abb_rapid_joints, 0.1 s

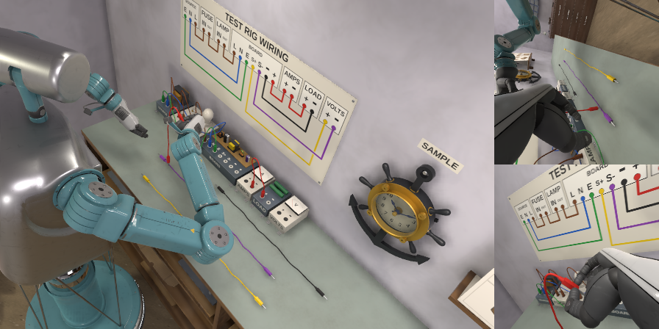R joints 63 40 -62 123 35 -46 104, 488 14 256, 2 87 -50, 100 0 5, 1, tips 17 35 106, 19 56 108, 6 45 65. L joints 77 68 -89 138 50 -39 -19, 413 154 136, 56 1 -83, -1 100 0, 16, tips 15 -25 125, 15 -69 126, 7 -43 74. Torso joints 296. Base. Camera -82 -793 1136, 52 44 -73, 74 -65 13
T_ROB_R: MoveAbsJ [62.9,39.9,-62.3,123.4,35.3,-45.8,103.8], vmax, fine, tool0;
T_ROB_R: g_MoveTo 0.8;
T_ROB_R: Set_thumb [17.4,34.6,105.7];
T_ROB_R: Set_index [19.2,56.2,107.9];
T_ROB_R: Set_middle [6.5,44.5,64.6];
T_ROB_L: MoveAbsJ [77.4,67.9,-89.2,137.7,49.8,-38.6,-19.1], vmax, fine, tool0;
T_ROB_L: g_MoveTo 15.9;
T_ROB_L: Set_thumb [15.1,-25.2,124.6];
T_ROB_L: Set_index [15.0,-68.9,125.6];
T_ROB_L: Set_middle [6.7,-43.3,73.9];
Set_torso [296.0];
Set_base [0.0,0.0,0.0];

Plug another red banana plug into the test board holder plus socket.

T_ROB_R: g_MoveTo 0.0;
T_ROB_R: Set_thumb [17.6,37.4,104.2];
T_ROB_R: Set_index [19.4,53.0,106.2];
T_ROB_R: Set_middle [6.5,44.6,64.5];
T_ROB_L: g_MoveTo 15.7;
T_ROB_L: Set_thumb [14.8,-24.8,124.9];
T_ROB_L: Set_index [14.8,-69.0,125.8];
T_ROB_L: Set_middle [6.6,-43.5,73.8];
Set_base [-0.1,0.0,0.0];
